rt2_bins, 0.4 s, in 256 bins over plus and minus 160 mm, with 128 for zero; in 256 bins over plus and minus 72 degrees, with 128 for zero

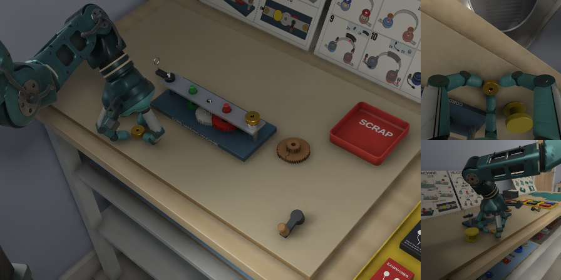R 380 -116 15, 0 0 -100, 56 83 -1, 36, tips 0 -26 137, 23 13 136, -23 13 136. Base. Camera -441 -454 894, 67 16 -72, 13 -99 -9

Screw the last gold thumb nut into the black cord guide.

0 128 128 128 128 128 128 210 128 132 127 125 126 128 131 126 128 128 128 128
